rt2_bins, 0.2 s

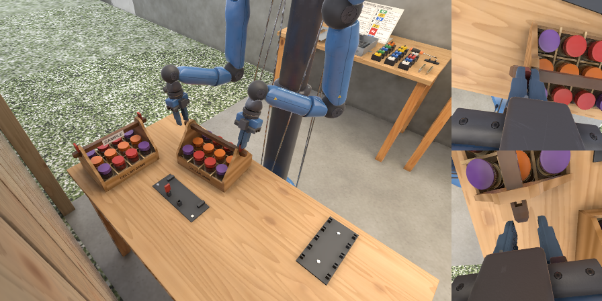R 375 -255 996, -1 18 -98, 100 8 0, 32. L 335 75 1032, 34 2 -94, 10 -100 1, 7. Base. Camera 960 576 1759, -53 -50 -69, -69 72 1

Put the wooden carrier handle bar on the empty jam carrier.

0 143 118 127 130 129 111 167 128 128 128 128 128 128 255 128 128 128
